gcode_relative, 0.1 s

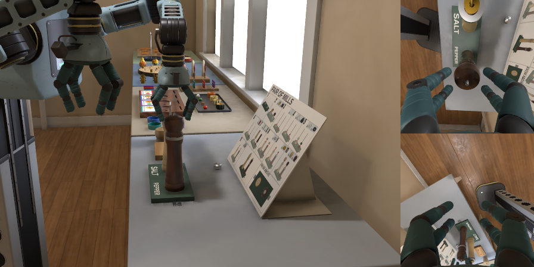R 314 -361 342, 0 0 -100, -98 21 0, 48, tips 18 -32 131, 19 32 131, -19 32 131, -19 -32 131. L 421 -29 235, 0 0 -100, 95 30 0, 54, tips 19 35 130, 19 -35 131, -19 -35 131, -19 35 131. Base. Camera 606 -1130 542, -10 95 -31, 99 11 1

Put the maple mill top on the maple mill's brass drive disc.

T1 G91 G1 X0.0 Y0.0 Z0.0 A0.0 B0.0 C0.0 S48.0
T2 G91 G1 X0.4 Y-0.1 Z5.8 A0.0 B0.0 C0.0 S54.3
